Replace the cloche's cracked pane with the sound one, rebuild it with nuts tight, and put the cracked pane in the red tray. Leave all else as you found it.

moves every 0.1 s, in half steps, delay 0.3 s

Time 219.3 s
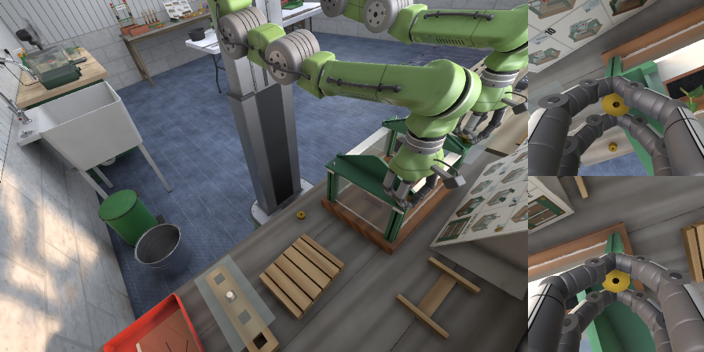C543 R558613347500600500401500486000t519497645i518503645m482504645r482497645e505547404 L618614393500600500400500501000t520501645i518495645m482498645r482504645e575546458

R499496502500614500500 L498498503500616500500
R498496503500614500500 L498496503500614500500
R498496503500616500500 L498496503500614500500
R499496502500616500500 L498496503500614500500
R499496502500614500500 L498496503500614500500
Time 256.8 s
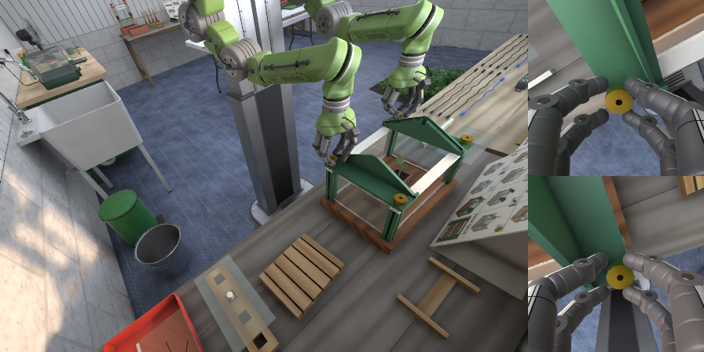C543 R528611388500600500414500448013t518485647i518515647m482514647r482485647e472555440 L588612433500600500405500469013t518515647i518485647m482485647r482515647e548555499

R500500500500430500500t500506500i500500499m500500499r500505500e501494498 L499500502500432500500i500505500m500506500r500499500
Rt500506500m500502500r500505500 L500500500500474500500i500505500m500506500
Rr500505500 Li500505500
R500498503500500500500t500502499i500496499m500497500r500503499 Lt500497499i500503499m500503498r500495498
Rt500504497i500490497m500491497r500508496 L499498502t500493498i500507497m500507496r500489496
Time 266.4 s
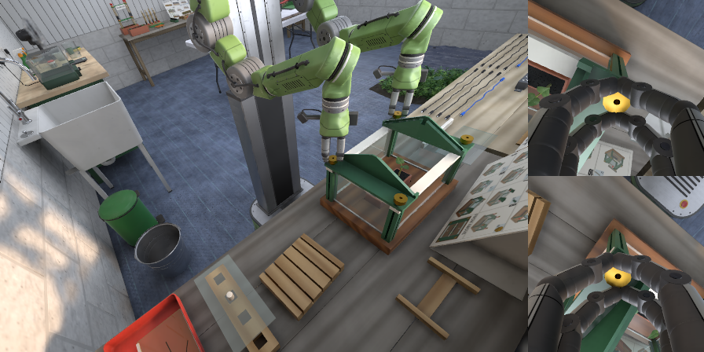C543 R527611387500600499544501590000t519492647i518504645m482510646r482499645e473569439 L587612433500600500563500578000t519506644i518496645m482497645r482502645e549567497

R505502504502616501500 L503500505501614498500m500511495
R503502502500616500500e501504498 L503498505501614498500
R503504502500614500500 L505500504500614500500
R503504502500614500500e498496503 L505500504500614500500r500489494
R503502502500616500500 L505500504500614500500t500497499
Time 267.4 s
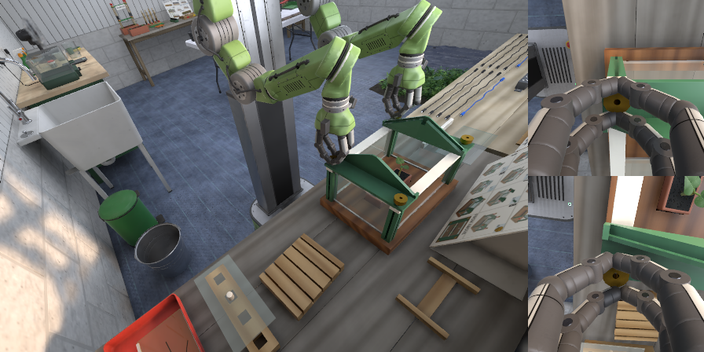C543 R527611388500600500558500419000t519492647i518503645m482510645r482498645e474573438 L587612433500600500538500408000t519506644i518498645m482497645r482503646e550573496

Rt500494499i500511501m500504501r500488502 L503502502t499508502i500488502m500489501r500510500
Rt500494500r500487503 Lt499508502i500487503m500487502r500511501
Ri500509502r500486503 Lt500507502i500488503m500490502r500510501
Ri500504501r500486504 Lt500503501i500495501m500496501r500507501
Rm500501500r500488502 Lt500500501i500499500
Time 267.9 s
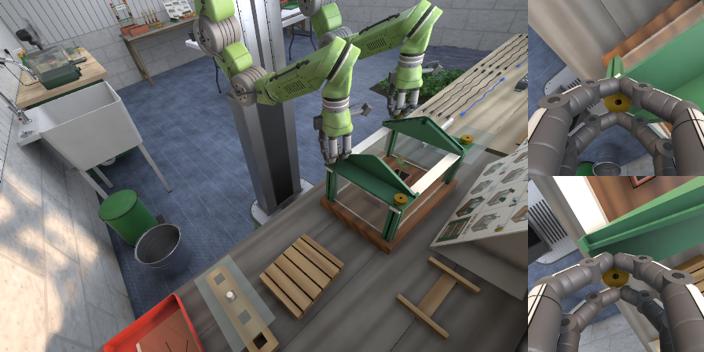C543 R527611387500600500520500402004t519489646i518509645m482512646r482495644e475574437 L588612433500600500498500400004t518511646i518492645m482492645r482509646e550574496

R499500502500490500500r500496501 L499498502500492500500t500499500i500501500
R498500503500454500500r500502500 L499498502500454500500r500498500
R498498503500412500500r500505499 L498500503500412500500r500497500
R499498502501390498500 L496498502498390499500
R499498502501386498500 L497498500500386500500
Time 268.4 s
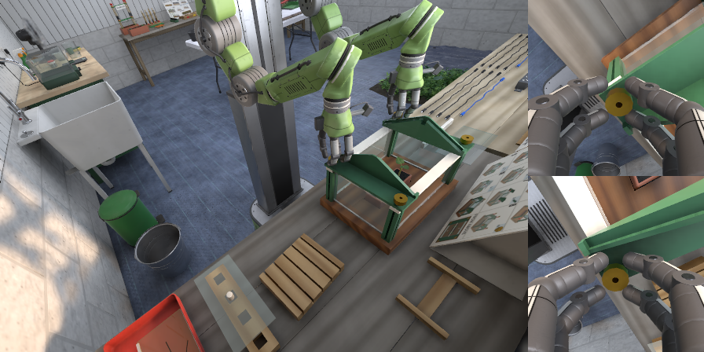C543 R528612388500600500526500404013t519486646i518515647m482514646r482480647e475574438 L588612433500600500504500400014t518515647i518485647m482485647r482518647e550573496

R499500502500386500500r500501500 L499500502500386500500
R499500502498386499500 L502500501500386500500
R500500500498386499500r500501500 L499500502500386500500
R499498502500386500500 L499498502500386500500
R499498502500386500500 L499498502500386500500
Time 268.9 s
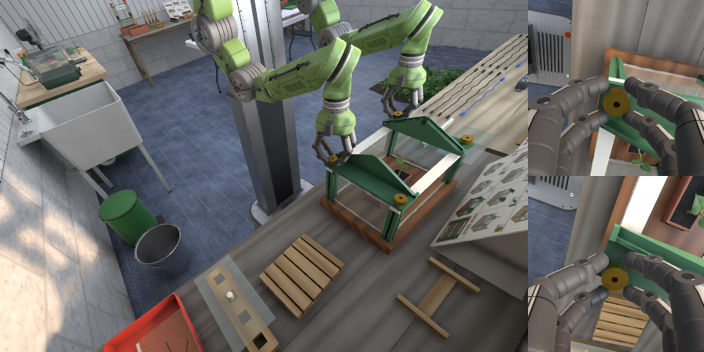C543 R528612388500600500595500468013t519486647i518515647m482514646r482485647e474570438 L588613433500600500585500447013t518515647i518485647m482485647r482515647e549569497

R499498502500384500500 L499498502500386500500m500501500
R499500502500384500500 L499500502500386500500
R499500502500386500500 L499498502500384500500
R499500502500386500500e499494502 L499498502500384500500e499488502
R499498502498386499500t499500500 L499500502500386500500
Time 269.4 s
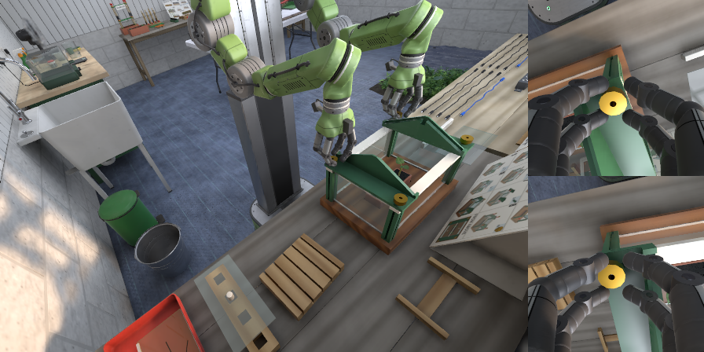C543 R528612388500600501576500565013t519486647i518515647m482514646r482485647e473566439 L588612433500600500589500545013t518515647i518485647m482485647r482515647e549564498

R499498502498386499500 L500500500500386500500
R499498502500386500500 L500498503500386500500
R499500502500386500500 L499498502500386500500
R500498503500386500500 L499500502500386500500
R499500502500386500500 L499500502498386499500
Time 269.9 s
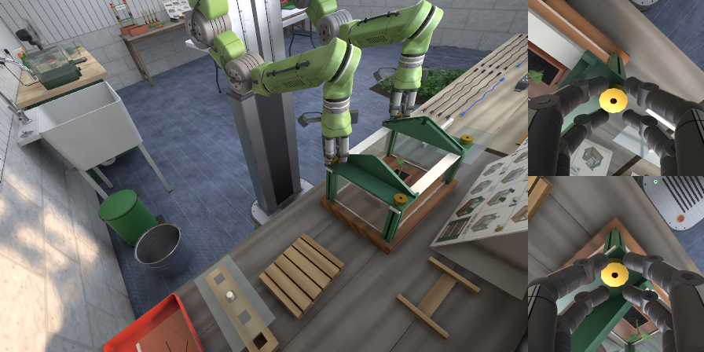C543 R528612388500600500484500599013t518486647i518515647m482514646r482485647e472563439 L588613433500600500506500600013t518515647i518485647m482485647r482515647e549559498

R499498502498386499500e500492500 L500498503500386500500e498488503
R499500502498386499500 L499498502500386500500
R499500502500386500500i500499500 L499498502500386500500e500494500
R499498502500384500500 L499500502500386500500
R499498502500384500500 L499498502500386500500e500504500
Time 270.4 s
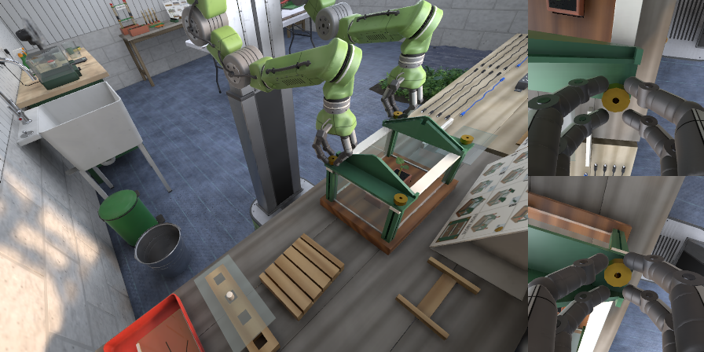C543 R528612388500600500407500538014t518486647i518515647m482514646r482486646e472560440 L588612433500600500418500557014t518515647i518485647m482485647r482515647e548555499

R499500502500386500500 L498500503501384498500
R499498502500386500500t500503500i500497500m500498500r500502500 L499498502501386498500t500496500i500504500m500503500r500497500e500502500
R499498502501386498500t500505500i500494500m500496500r500505500e499492502 L499498502500386500500t500494500i500506500m500506500r500495500e501502498
R499498502501392498500m500501500 L499498502498392499500t500499500i500506500r500495500
R499500502500432500500t500505500i500494500m500501500r500505500 L499500502500430500500i500506500m500506500r500495500e499500502
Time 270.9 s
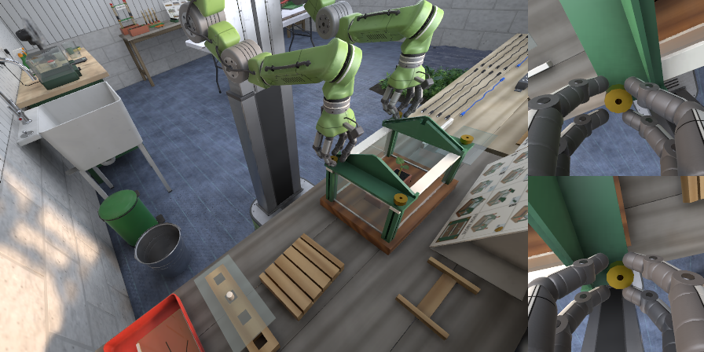C543 R528612388499600500420500440013t518486647i518514647m482514646r482486646e472555440 L588613433500600500409500459014t518515647i518485647m482486647r482515647e548554499

R499498502498474499500t500505500i500494500m500502500r500505500 Li500506500m500506500r500495500
Rt500505500r500505500 L502500501500496500500r500495500
R500498500500500500500t501501499i500496498m500498499r500502499 Lt500495498i500505497m500504498r500496498
R500500500t501505497i500490495m500491497r500508496 Lt500491497i500509495m500508495r500491495
Rt500509496i500485493m500486495r500513494
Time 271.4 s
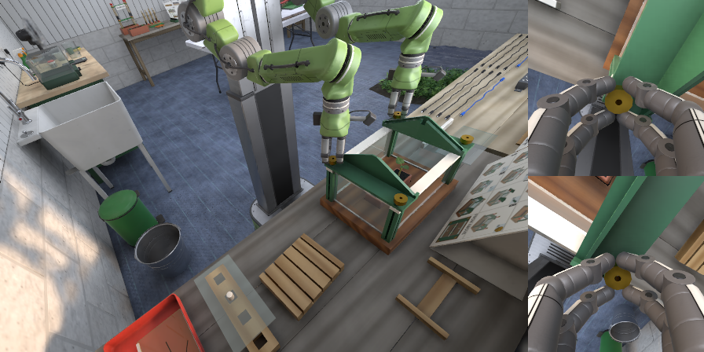C543 R528612388500600500469500405000t518493647i518508648m482514646r482492647e471554441 L588612433500600500449500414005t518514647i518492648m482493647r482508647e548555499

Rt500510496i500485493m500486495r500514494 Li500508496m500508496r500490496
Ri500485493r500513494 Lr500490496
R500498503500524500500 L500498503500524500500
R502498501500568500500 L500498503500568500500
R502498501498602499500 L500498503500602500500
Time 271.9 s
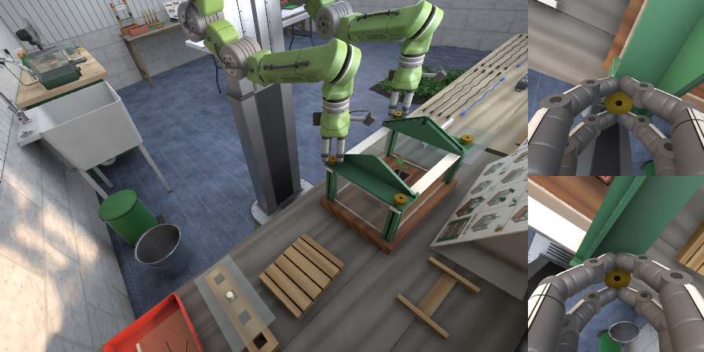C543 R527612388500600500469500405000t518495646i518506647m482507644r482495646e471554440 L588613433500600500449500414000t519510646i518496645m482495646r482507646e548555499

R502500501498614499500 L499498502500614500500t500493497i500509496m500508496r500490495
R500502503500616500500 L499498502500614500500t499492497i500511495m500509496r500490495
R500502503500616500500 L499498502500614500500r500489495
R499502502500616500500r500507497 L499498502500614500500m500509496
R498502503500616500500t500507497i500492496m500492497r500504498 L499498502500616500500t499492497i500512495
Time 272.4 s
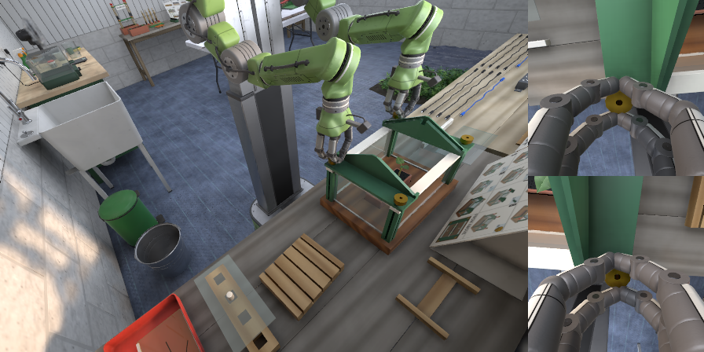C543 R528611388500600500414500448000t519495646i518503645m482508645r482499644e472558440 L588613433500600500405500469000t519508646i518496645m482498644r482505645e548558499

R498504503500616500500t500506497i500493497m500493498r500503499 L499498504500616500500r500488494
R499504504502616501500 L499498504500614500500m500510495
R499502504502616501500 L501498506502614501500i500513494
R499504504500616500500 L501498506502614501500
R501504506500616500500 L501498506500614500500
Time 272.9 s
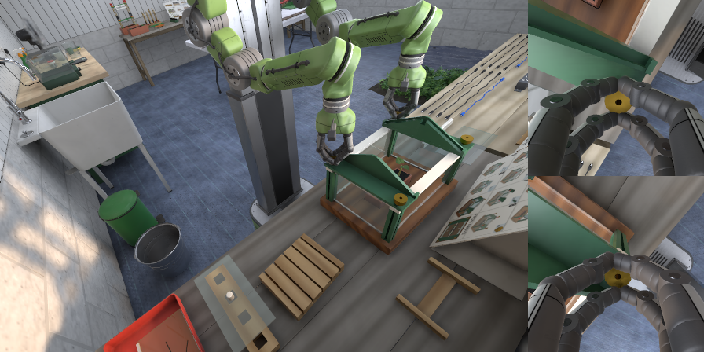C543 R528611387500600499412501547000t519493647i518503646m482510646r482498644e472563439 L588613433500600500425501566000t519507646i518495646m482498645r482504646e548561499

R501502506500616500500t500509496i500492497m500492497r500505498 L501498506500616500500
R501502506502616501500t500510496i500490496m500491496r500506497 L502500507500616500500
R502504507502616501500t500511495i500489495m500490495r500508496 L503498505500614500500t499494497i500513494r500489495
R503504505500616500500i500488494m500488495r500509496 L503498505501614498500
R503502505500616500500t500505498i500497499m500497499r500501500e502512497 L503498505501614498500
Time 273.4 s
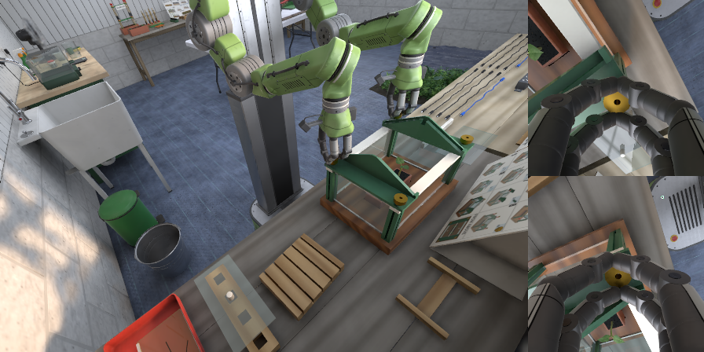C543 R527611387500600499494501600000t519492647i518503646m482510646r482498645e473568439 L587613433500600500517500598000t519505645i518496646m482497645r482503645e549565498

R503502505501614498500t499507497i500495498m500496498r500503499 L503498505500614500500m500512494
R503502505501616498500t499510495i500490495m500491496r500508496 L503498505500616500500
R503504502500616500500t500512494i500488494m500488495r500510495 L503498505500616500500
R503504502502616501500e502506497 L505498504501614498500
R503502502502616501500i500489495 L505498504501614498500
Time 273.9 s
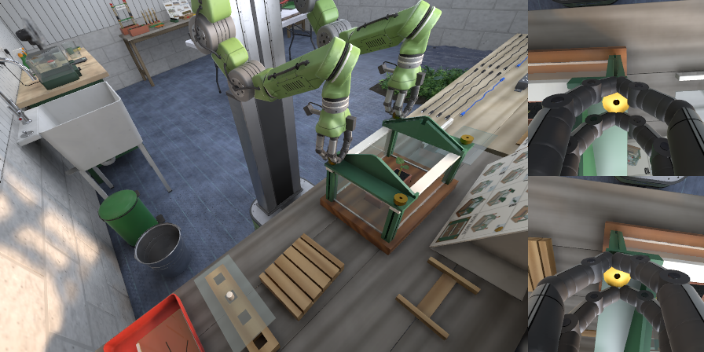C543 R527611388500600500582500557000t519492648i518503645m482509646r482497645e474572438 L587613433500600499593500536000t519505645i518497646m482497646r482503645e549569497

R503502502500616500500e499498502 L505498504501614498500
R503502502500616500500 L505498504500614500500
R500504503500616500500e499502502 L505498504500614500500e501502498
R502504504500616500500 L505498504500614500500
R502504504500616500500 L505498504501614498500e501498498
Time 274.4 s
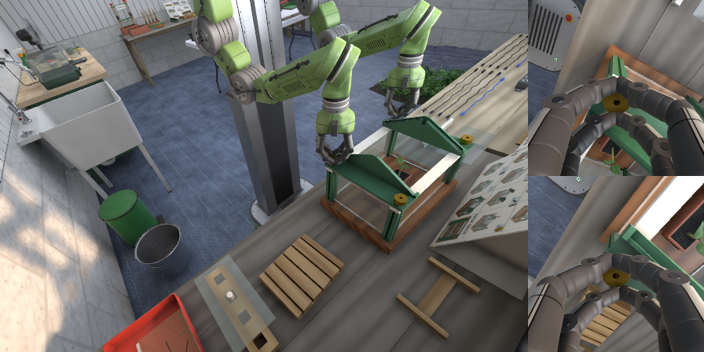C543 R527611388500600500591500458000t519492647i518502645m482508645r482497645e474572438 L587613433500600500579500439000t519505645i518497646m482497645r482503645e550573496

R502504504500590500500t499510496i500491496m500491496r500508497 L505498504501590498500t499495498i500510495m500509496r500490495
R502504504500546500500t499504497i500499498m500497498r500500499 L503500502500546500500t499501500i500501498m500500499r500498498
R502504504500514500500t500496499i500509501m500503501r500491502 Lt499507501i500491500m500491501r500507500
Rt500494499i500512501m500506501r500488502 Lt499509501i500488501m500487502r500510501
Ri500510502m500505501r500487503 Lt499509501i500488501m500486502r500511502
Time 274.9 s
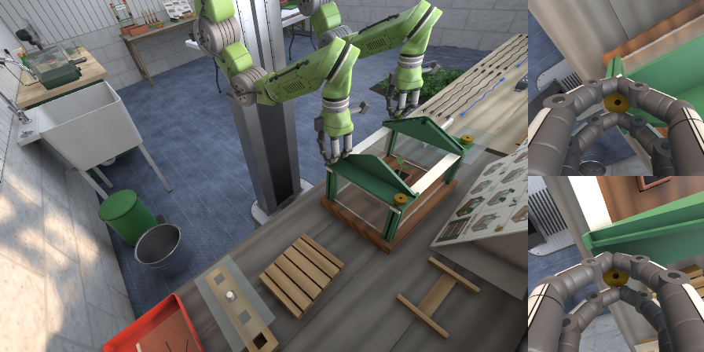C543 R527611388500600500524500403000t519492647i518503645m482509645r482497645e475575437 L587613433500600500501500400000t519505646i518498646m482498645r482504646e550573496

Rr500487503 Lt500506500m500492501r500509501
R500502503r500489503 L500500503500500500500t500501500i500498500m500498500r500506501
Lr500501500
R499500502500476500500r500501500 L499498502498476499500r500498500
R498500503500432500500r500504499 L499498502498432499500
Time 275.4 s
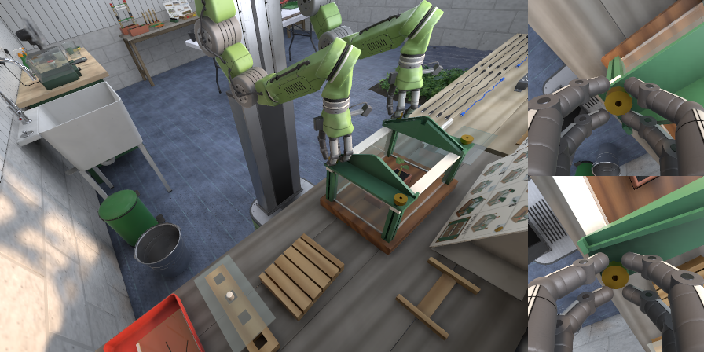C543 R528612388500600500521500402012t519486646i518514646m482514647r482485646e475575437 L588613433500600500499500400015t518516646i518485646m482485647r482516647e550573496

R498500503500400500500 L498498503500398500500
R499498502500388500500e495478503 L499498502500386500500r500498500e499490502
R499498502500386500500r500501500 L499500502500386500500
R499498502500386500500 L499500502500386500500
R499500502500384500500 L499500502502386501500
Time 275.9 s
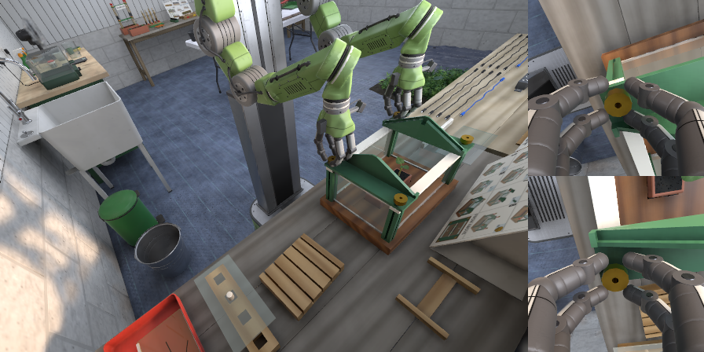C543 R528612388500600500566500425012t519486646i518514647m482515647r482485646e474572438 L588613433500600500548500413014t518515646i518485646m482485647r482515647e550571497

R499498502500384500500 L499498502500386500500
R499498502500386500500 L499498502500386500500
R499500502500386500500 L499500502500386500500
R499500502500386500500 L499500502500386500500
R499500502500386500500 L499500502500386500500
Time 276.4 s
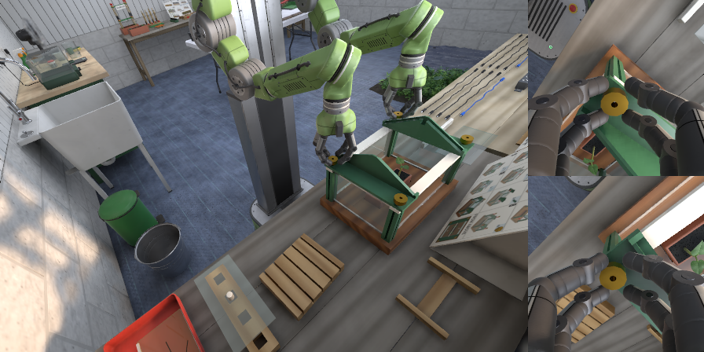C543 R528612388500600500598500519012t519486646i518514647m482515647r482485647e473568439 L588613433500600500600500496014t518515646i518485646m482485647r482514647e549567498

R500498503500386500500 L499498502500384500500
R500498500500386500500 L500498503500384500500
R499500502500386500500 L499498502498386499500
R499500502500386500500t500500501 L499498502498386499500
R498500503500384500500 L499500502500386500500
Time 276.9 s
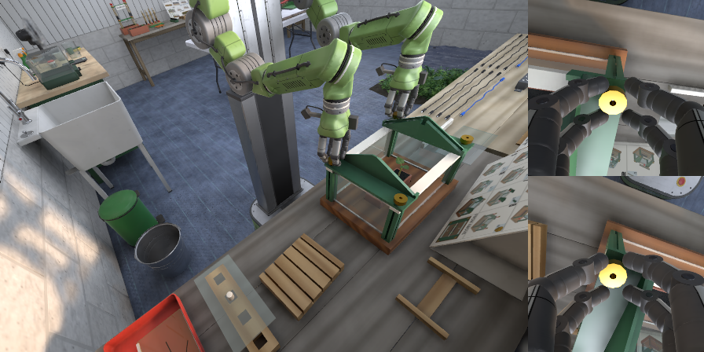C543 R528612388499600500535500594013t519486646i518514647m482514646r482485647e473564439 L588613433500600500555500584014t518515646i518485646m482485647r482514647e549561498

R499498502501386498500 L499500502500386500500
R499498502501386498500e500492500 L499500502500386500500e500488500
R500498500498386499500 L499498502500386500500
R499500502498386499500 L500498503500386500500
R499500504500384500500e498494503 L500498503500386500500e499490502
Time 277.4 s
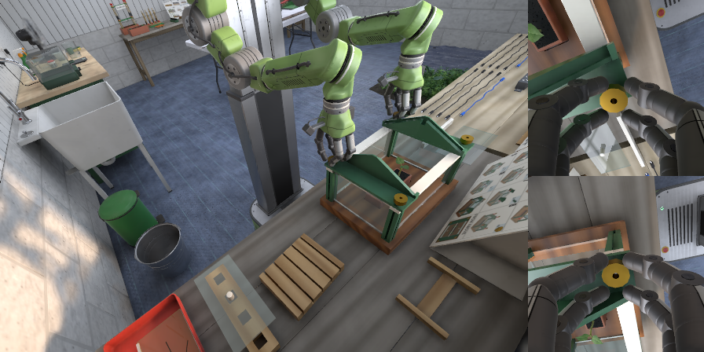C543 R528612388500600501438499578013t519486647i518514647m482514646r482485647e472560440 L588613433500600500457500590014t518515646i518485646m482485647r482514647e548557499

R500498503500384500500e500502500 L499500502498384499500e499500502
R499498502500386500500e501506498 L499498502498384499500e500502500
R499498502500386500500 L499498502500386500500t500499500e500500500
R499500502500386500500e499492502 L499498502500386500500e501500498
R499500502500386500500t500506499i500495500m500495500r500505500e499498502 L499498502500386500500t500495500i500504500m500505500r500494500e500500500
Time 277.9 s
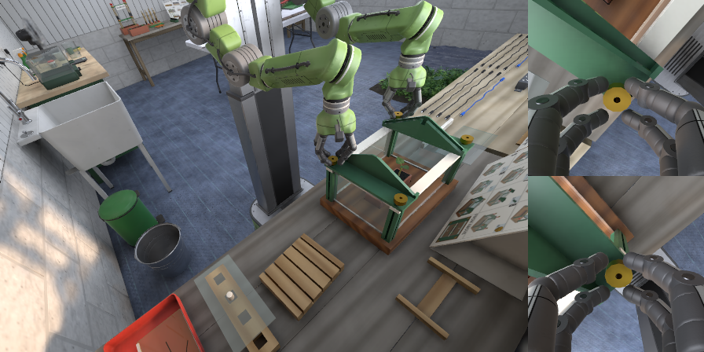C543 R528612388500600500401500487013t519486647i518515647m482514646r482486646e472560440 L588613433500600500400500509015t518516647i518485646m482485647r482514647e548555499

R499500502500386500500 L498500503500386500500t500495500
R500496500501410498500t500506500i500495500m500501500r500505500 L500500503500410500500t501500500i500504500m500505500r500494500
R499498502501454498500t500505500i500494500m500503500r500505500 L499500502500454500500t500502500i500504500m500505500r500494500
R500498500498486499500t500504500i500494500r500505500 Li500504501m500505500
Rt500503500i500495500r500505500 Li500504501m500505500
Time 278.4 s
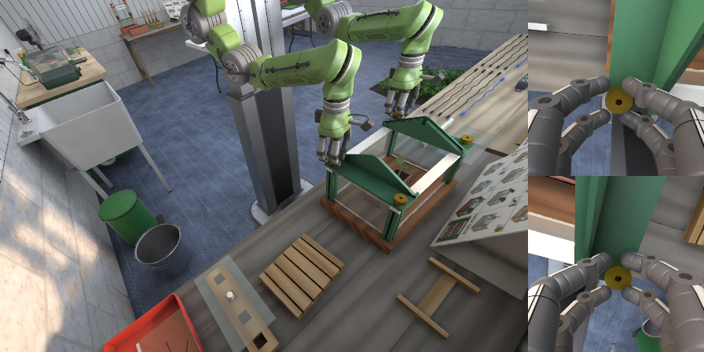C543 R528612388499600500458500409004t519491646i518511647m482511647r482489647e472557440 L588613433500600500439500421008t518512647i518488646m482489647r482510647e548554499

Rt500503498i500495497m500494498r500505497 Li500505500r500497499
Rt500505498i500494497m500492498r500506497 Lt500496499i500505498m500505498r500493497
Ri500494497m500492498r500506497 Lt500492497i500509495m500509495r500488494
L500500500m500509495
Rt500505498i500492497m500494498r500507497 Lt500493498i500508496m500510496r500487495
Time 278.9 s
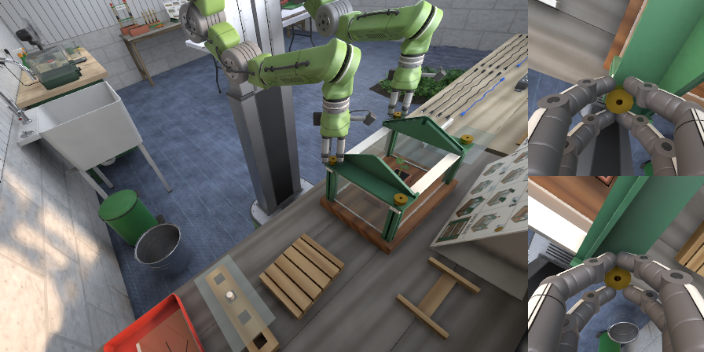C543 R528612388500600500470500405000t519494647i518507647m482513646r482493647e472557440 L588613433500600500449500414006t518514647i518492648m482493647r482507648e548553499

Rt500509496i500487494m500490496r500512495 Lt500495498m500510496r500488495
Rt500510495i500485493m500489495r500513494
Lt500495498
R502498501500508500500 L500500503500506500500
R502498501500546500500e500494500 L500500503500544500500
R502498501500588500500 L500500503500586500500
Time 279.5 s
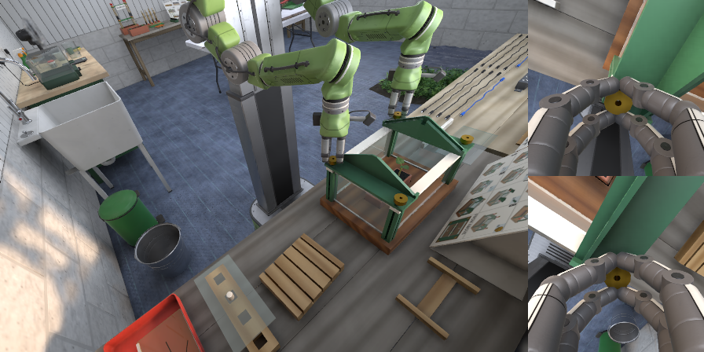C543 R527612388500600500470500405000t519496646i518507647m482507645r482495646e472557440 L588613433500600500448500414000t519510646i518496645m482494647r482505647e548553499

R502500501500610500500e501502498 L502498501498610499500t500495498i500507497m500509496r500489495e500522500
R500502500500616500500 L502498501498614499500t499494498i500509496m500510495r500487494
R499502502500616500500 L502498501500614500500t499493497i500510495m500511494r500485492
R499502502500616500500 L499498502500616500500i500511495r500486492
R500502503500618500500 L499500502500616500500m500511495
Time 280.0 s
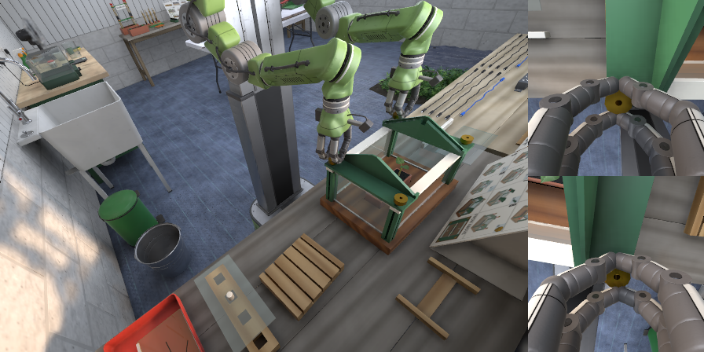C543 R528612388500600500421500439000t519496646i518504646m482507644r482499644e472558440 L588613433500600500409500459000t519509646i518496645m482497646r482504647e548557499

R500502503500618500500 L500500503500614500500
R498502503500616500500e501510498 L499498504500614500500e502522497
R498502503500616500500t500508496i500489495m500491496r500506497 L499498504500614500500
R499502504500616500500t500506498i500492497m500493498r500504499 L501498506501616498500
R499502504500616500500 L501500506501616498500r500485493
